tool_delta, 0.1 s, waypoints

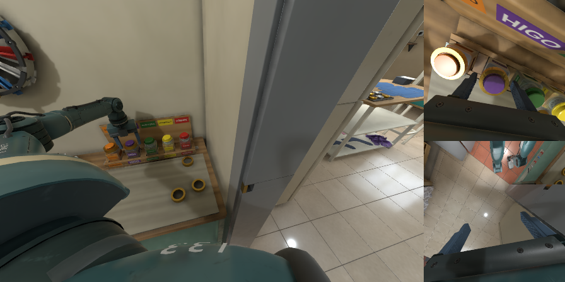R 354 101 86, 0 100 0, -88 0 48, 110. L -408 470 535, -1 100 -1, 90 1 43, 73. Base. Head 29 40. Camera 1392, 0 64 76, 100 0 0

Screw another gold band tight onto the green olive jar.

R500500501 L482513470500500475500 B500500500 E496499
